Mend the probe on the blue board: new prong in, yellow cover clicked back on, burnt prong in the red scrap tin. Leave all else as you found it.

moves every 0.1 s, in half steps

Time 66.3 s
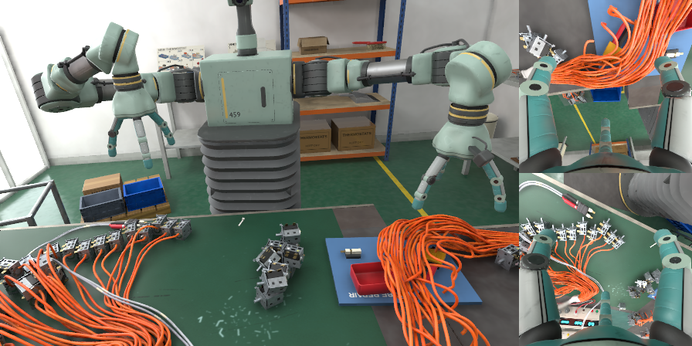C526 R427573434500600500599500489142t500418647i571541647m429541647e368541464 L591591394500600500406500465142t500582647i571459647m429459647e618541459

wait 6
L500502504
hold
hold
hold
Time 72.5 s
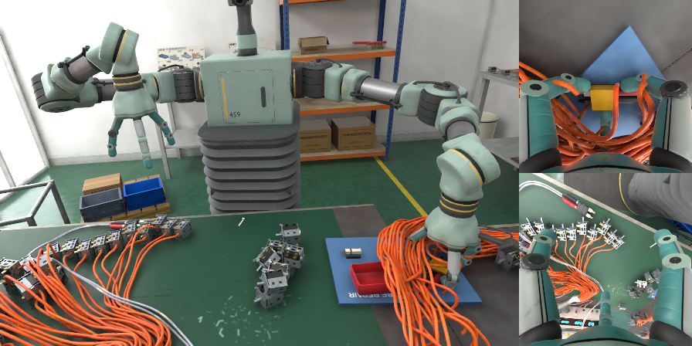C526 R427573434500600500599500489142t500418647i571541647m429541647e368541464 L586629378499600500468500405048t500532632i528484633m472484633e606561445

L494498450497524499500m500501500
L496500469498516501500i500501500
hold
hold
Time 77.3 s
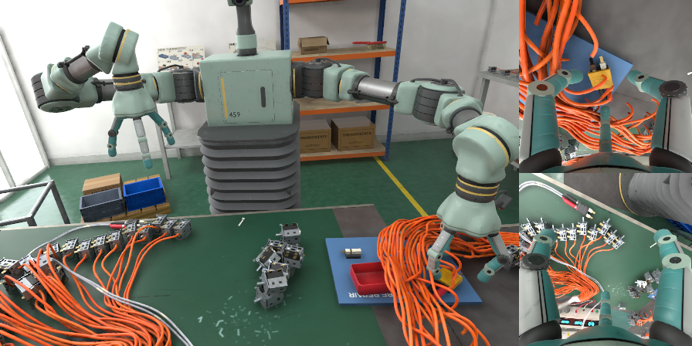C526 R427573435500600500599500489142t500418647i571541647m429541647e368541464 L585616371495600496582502443074t500545646i539477646m461477647e603559442

L488518512499458507500
L493518508500474504500
hold
hold
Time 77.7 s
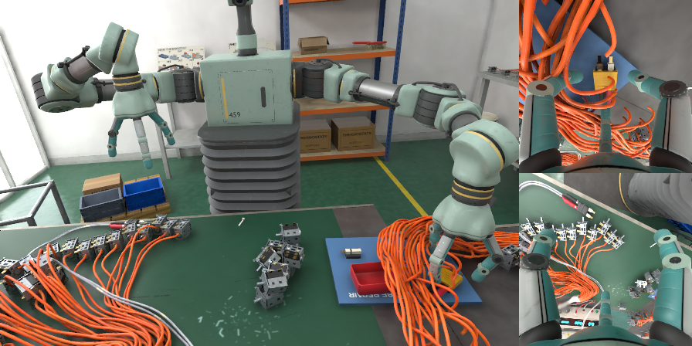C526 R427573434500600500599500489142t500418647i571541647m429541647e368541464 L584619372493600495590504456074t500545646i539477646m461478647e604562443

L497500503
hold
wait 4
L498516501t500493494i494503494m508504491
L497532499t500490490m509505489
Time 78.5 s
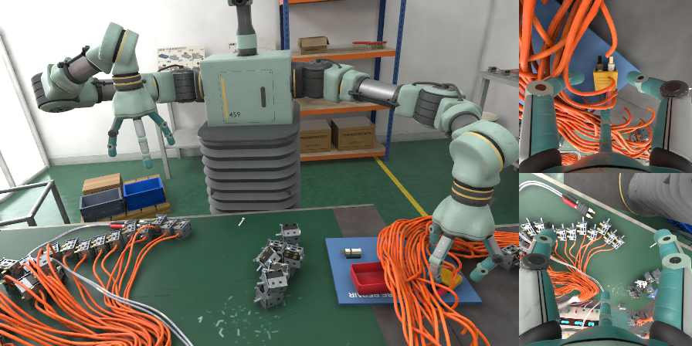C526 R427573435500600500599500489142t500418647i571541647m429541647e368541464 L584620372493600495590504456064t500540643i535479643m466480642e604562443

L498540501t500495494i495503494m504502494
L498534501498500501500t500497495i496502494m502501496
L499526503t500499501i497502499m502501500
L499520503t500501501i499501497m501501498
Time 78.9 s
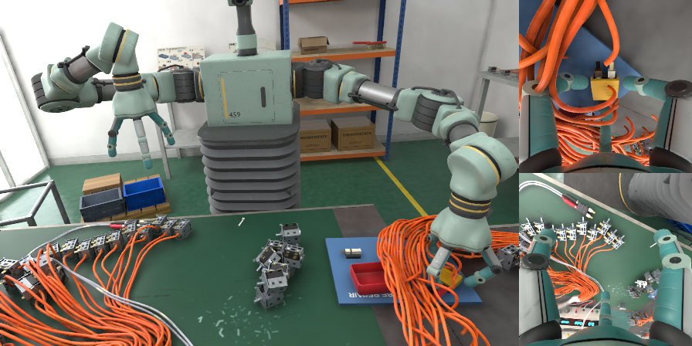C526 R427573434500600500599500489142t500418647i571541647m429541647e368541464 L584626371492600495590505456055t500536638i531482638m470483637e604565443

Lt500499500i500500499m501500500
Lt500498500i495503498m504503498
Lt500493498i491505496m508505497
Lt500500498i501500500m498499500
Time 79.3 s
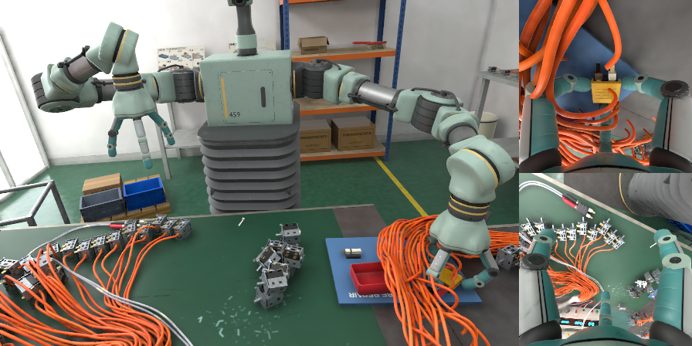C526 R427573435500600500599500489142t500418647i571541647m429541647e368541464 L584627371492600495590505456044t500532637i525485635m475486635e604566444

hold
Li506497501
Lt500499498i499501497m501501498
L498504501t500495496i495503496m504502497
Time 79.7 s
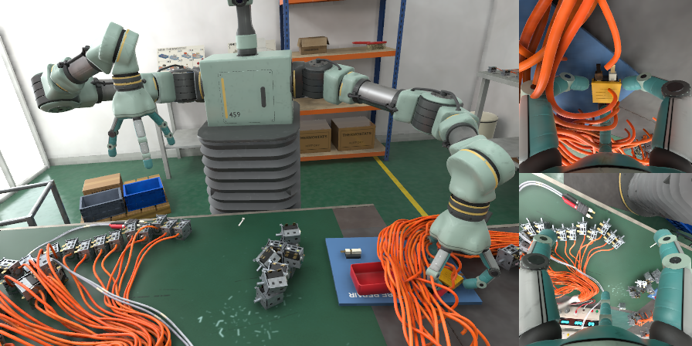C526 R427573435500600500599500489142t500418647i571541647m429541647e368541464 L584627371492600495590505456050t500534635i529484634m472484634e604566444

L498506501t500494497i496502497
Li497502499m503502499
L499504503t500503502i499500500
Lt500500501i495503498m504503498
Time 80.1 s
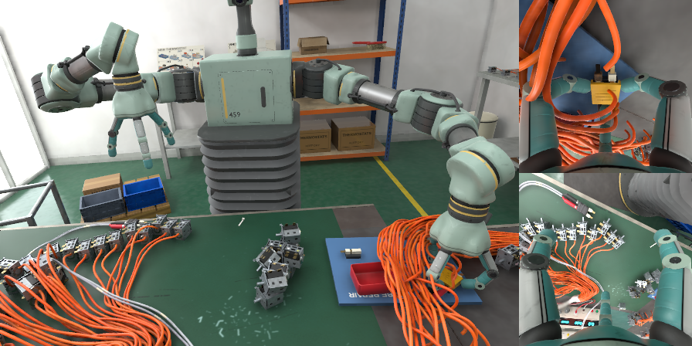C526 R427573435500600500599500489142t500418647i571541647m429541647e368541464 L584627371492600495590505456044t500532634i526485633m475486632e603566443

Lt500496499i492505496m507504496
L499502503t500494498i491505496m508505496
L499500503
L499488503t500492496i492506498m506503499
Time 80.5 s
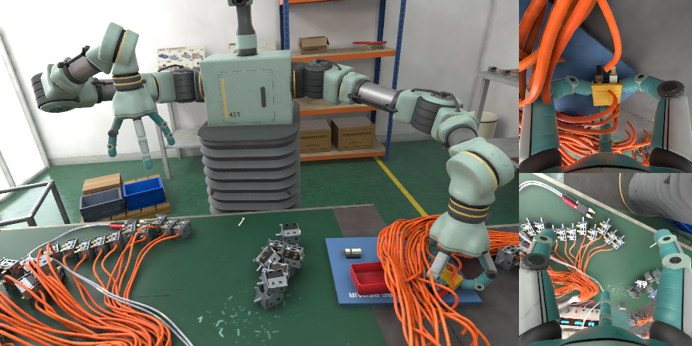C526 R427573434500600500599500489142t500418647i571541647m429541647e368541464 L584628371492600495590505456038t500531634i522486631m480489630e603566444

L498472505t500494496i494505498m504502499
L494448516m504502499
L487430530i494506496
L481422549i493507496m505503498e529472524
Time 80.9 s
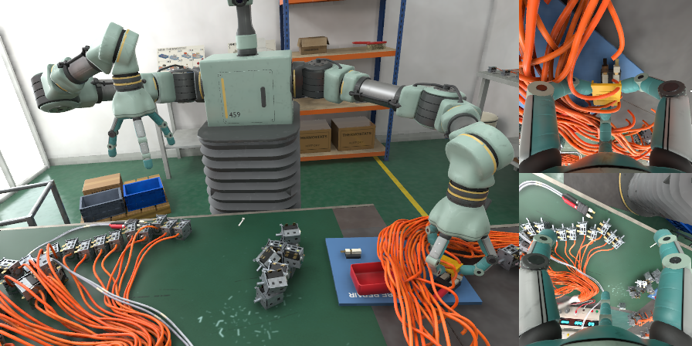C526 R427573434500600500599500489142t500418647i571541647m429541647e368541464 L583619374493600495590504456037t500530633i522486632m480488631e606563445

L475424569t500494498i492507496e537474533
L468440592t500493497i491508495m507504497e545482545
L459460612t500492497e549488554
L453482627e550492561
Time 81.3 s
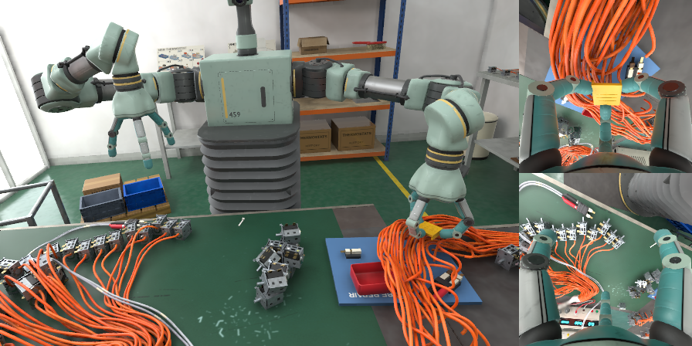C526 R427573435500600500599500489142t500418647i571541647m429541647e368541464 L578609389493600494590504456037t500530633i522486632m480489631e614560453

L450500635e546500562
L452520635
L454534629
L459552612
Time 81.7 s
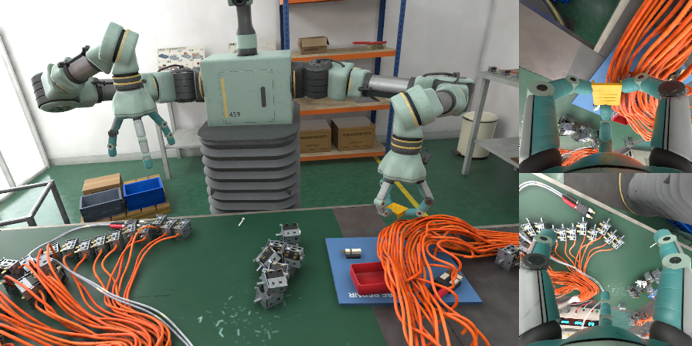C526 R427573435500600500599500489142t500418647i571541647m429541647e368541464 L570612411493600494590504456037t500530633i522486632m480489631e622560464

L465566591
L476578566
L482582548
L488574532i492509495m506504496
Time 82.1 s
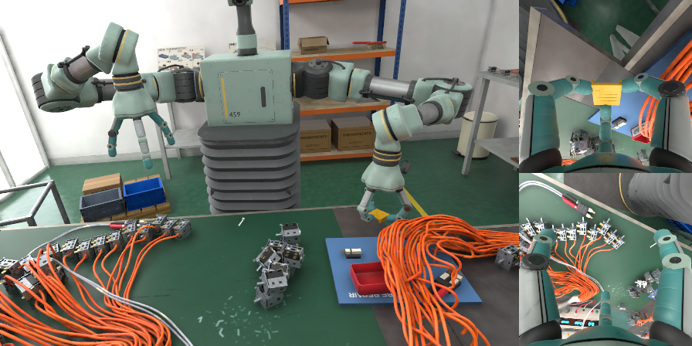C526 R427573434500600500599500489142t500418647i571541647m429541647e368541464 L566625422493600495590504456037t500530633i522486632m480489631e624565470

L491562519
L494542511
L496526506
hold
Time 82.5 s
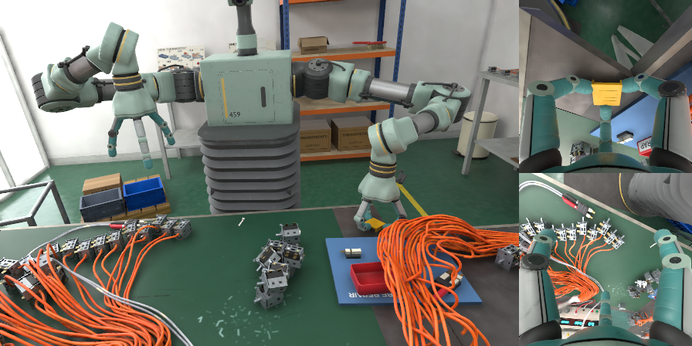C526 R427573434500600500599500489142t500418647i571541647m429541647e368541464 L565631424493600495590504456036t500530633i523487632m481489630e624568471

hold
hold
Lt500496499i495505498m503502499
L499502503t500500501i499500500m501500500
L499498503t500501502i501499500m499499500
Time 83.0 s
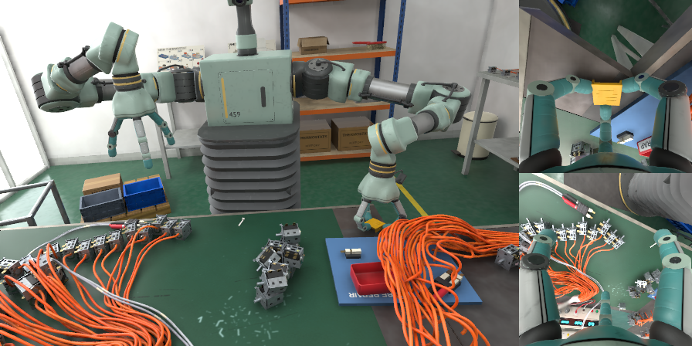C526 R427573435500600500599500489142t500418647i571541647m429541647e368541464 L565631424493600495590504456037t500531633i523487633m480489631e624568471

L499494503t500502503i502499500m499499500
L499484503
L500472500t500501501
L504448489499504498500
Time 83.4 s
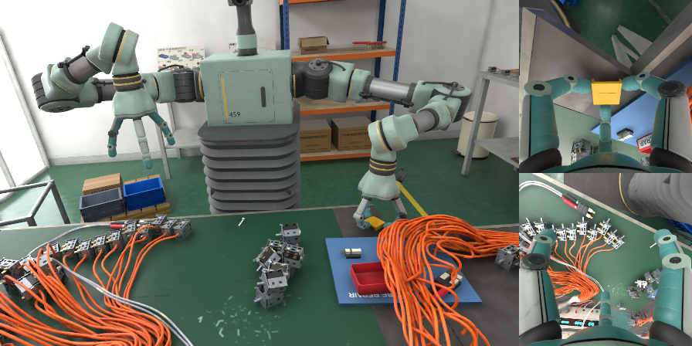C526 R427573434500600500599500489142t500418647i571541647m429541647e368541464 L565629424492600495590505456041t500533636i525485633m479488631e625567471

L508428479498508496500
L515418460497514495500
L520420444497518495500
L531434419496526491500
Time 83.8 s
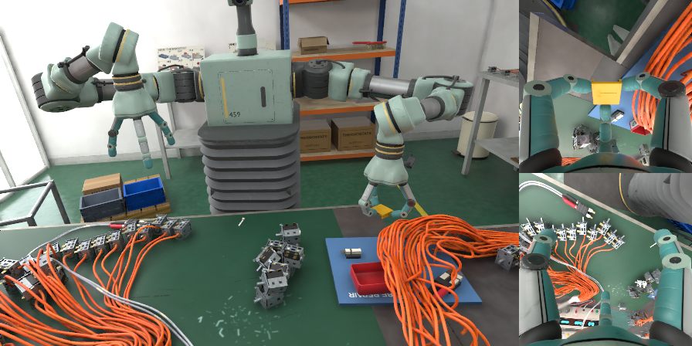C526 R427573435500600500599500489142t500418647i571541647m429541647e368541464 L568616418494600494587502450041t500533635i525485633m479488631e624563468

L541450397495532489500
L547466379496538486500
L550480371495540485500
L551498373495540485500
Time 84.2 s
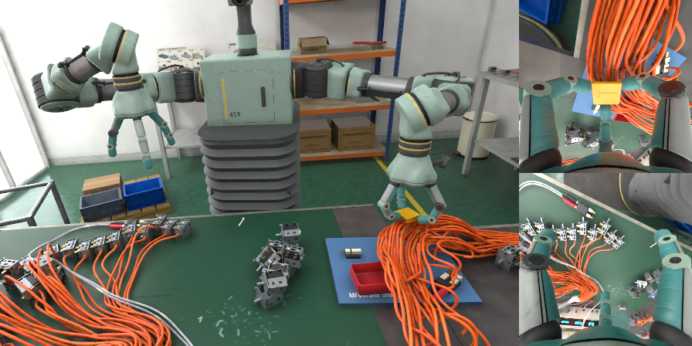C526 R427573434500600500599500489142t500418647i571541647m429541647e368541464 L575609399499600493575496434041t500533635i525485633m479488631e618559459

L548518381495538485500
L541542399496534486500
L532558421497526488500
L520558449497518493500
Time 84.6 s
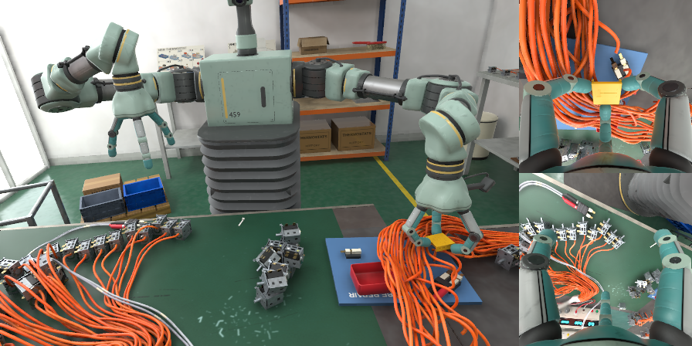C526 R427573434500600500599500489142t500418647i571541647m429541647e368541464 L583614380505599491559490420041t500533635i525485633m479488631e610559449

L511546471497510495500
L504526489
L501512497
hold
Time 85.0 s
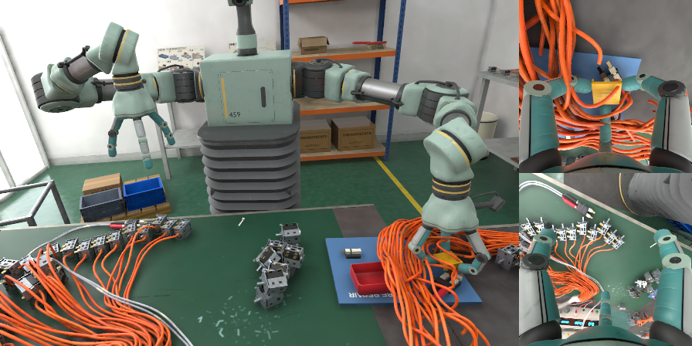C526 R427573434500600500599500489142t500418647i571541647m429541647e368541464 L585620376507599490555488418041t500533635i525485633m479488631e608562447

hold
hold
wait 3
L498506501t500492497i493504500m502502502
L498512501t500488497i490506500
